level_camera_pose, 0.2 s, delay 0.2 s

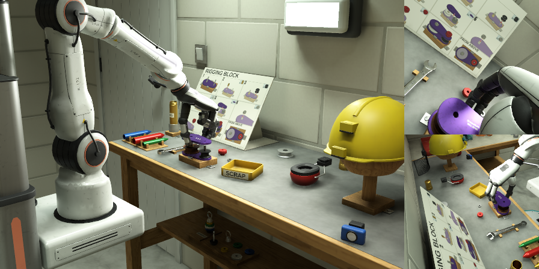R -20 445 1593, 0 100 -1, 80 0 60, 54, tips 21 28 176, 34 104 178, 9 102 177, -14 61 79, -31 60 72. Base. Camera 533, 0 26 96, 100 1 0
R495611648500600499580500560054t500500500i500500500m500500500r500500500l500500500 B500500500

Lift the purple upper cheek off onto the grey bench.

R500610652500600499580500560039t502518497i499489498m500492498r500501499l501500500
